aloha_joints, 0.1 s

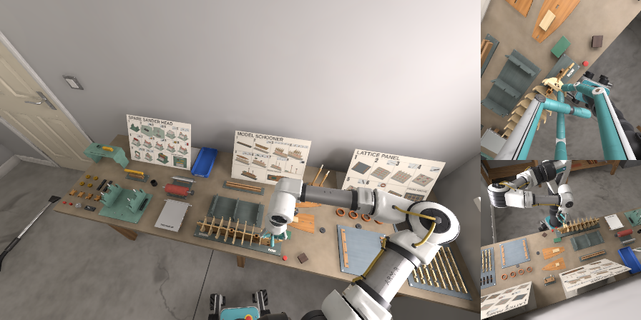R joints 130 51 -119 127 -76 77 77, 375 -155 175, 5 -1 -100, -99 13 -5, 32, tips 0 53 154, 6 4 198, -6 3 198. Torso joints 310. Camera 110 -13 1030, 62 -3 -78, -6 -100 0
[2.263, 0.891, -2.079, 2.222, -1.323, 1.345, 1.340, 0.18, 0.000, 0.053, 0.154, 0.006, 0.004, 0.198, -0.006, 0.003, 0.198, 0.310]

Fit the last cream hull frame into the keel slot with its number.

[2.251, 0.894, -2.097, 2.239, -1.347, 1.323, 1.494, 0.16, 0.000, 0.053, 0.154, -0.003, 0.003, 0.195, 0.004, 0.001, 0.195, 0.310]
